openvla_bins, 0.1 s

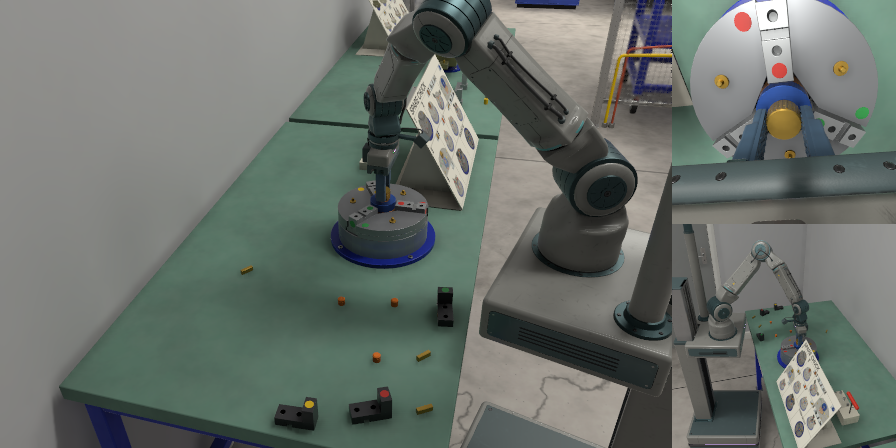R 108 -74 1402, 3 83 55, -30 53 -79, 32. Base. Camera 1679, -4 -84 -55

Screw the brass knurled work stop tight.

128 128 128 128 129 128 1 128 128 128
